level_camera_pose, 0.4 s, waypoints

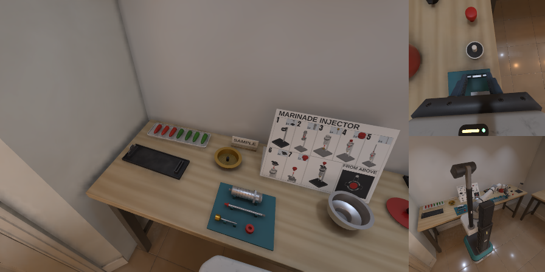R 1013 634 -32, 41 90 -14, -34 0 -94, 44. Base. Head 16 43. Camera 693, 0 68 73, 100 0 0
R753658242541590486466500406044 B500500500 E500500

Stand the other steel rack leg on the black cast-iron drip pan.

R753659242
